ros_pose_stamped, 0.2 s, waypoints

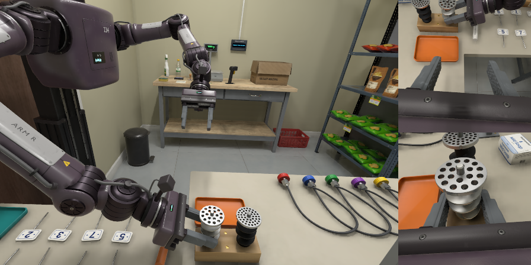R 599 -413 841, 90 12 -42, 14 -99 1, 45. L 524 -175 998, 5 -75 -66, -100 -7 0, 68. Camera 597 -713 1220, -11 91 -41, 99 14 5
right_pose: {position: {x: 0.5989, y: -0.4132, z: 0.8407}, orientation: {x: -0.840, y: -0.061, z: -0.538, w: 0.035}}
right_gripper: {position: 0.0446}
left_pose: {position: {x: 0.5242, y: -0.1749, z: 0.9977}, orientation: {x: 0.666, y: -0.623, z: 0.299, w: 0.281}}
left_gripper: {position: 0.0678}

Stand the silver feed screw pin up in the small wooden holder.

right_pose: {position: {x: 0.5986, y: -0.4131, z: 0.8403}, orientation: {x: -0.840, y: -0.062, z: -0.539, w: 0.035}}
right_gripper: {position: 0.0595}
left_pose: {position: {x: 0.5242, y: -0.1747, z: 0.9978}, orientation: {x: 0.667, y: -0.622, z: 0.300, w: 0.279}}
